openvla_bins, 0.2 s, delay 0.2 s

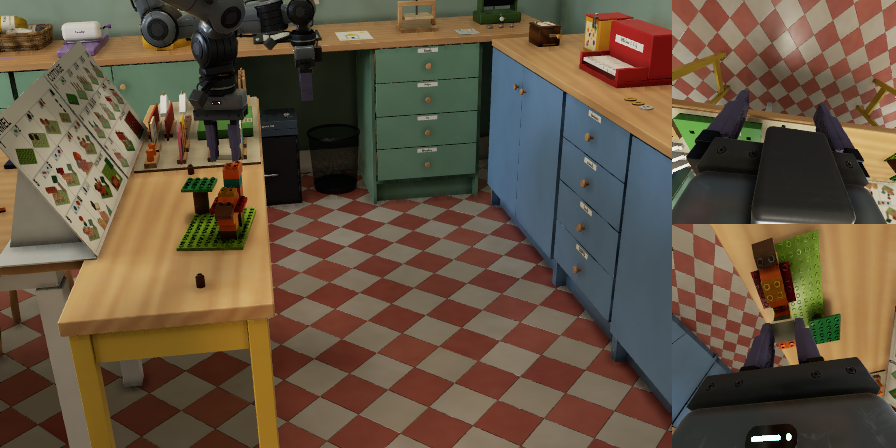R -215 -137 1513, 4 92 40, -99 -1 11, 31. L -79 -349 2046, 4 92 40, 9 40 -91, 94. Base. Camera 1389, -4 -92 -40

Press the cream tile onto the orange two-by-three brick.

129 133 134 128 127 127 59 128 128 128 128 128 128 255 128 128 128
